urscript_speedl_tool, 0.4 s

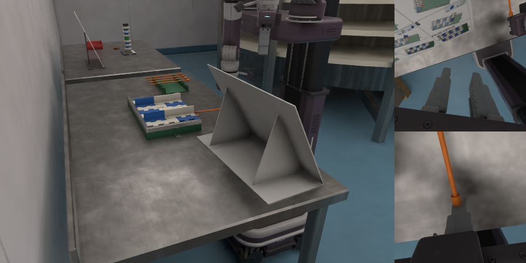R 129 482 1213, 0 100 1, -38 -1 92, 0. L 216 209 1031, 0 100 1, 13 -1 99, 30. Base. Camera 520, 0 44 90, 100 0 0

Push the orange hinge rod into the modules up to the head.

speedl(in_tool([0.062, -0.001, -0.001, 0.00, 0.00, 0.00]), a=5) # right
rq_move(255) # right
speedl(in_tool([-0.001, 0.000, 0.000, 0.00, 0.00, 0.00]), a=5) # left
rq_move(174) # left
set_base([0.000, 0.000, 0.000])
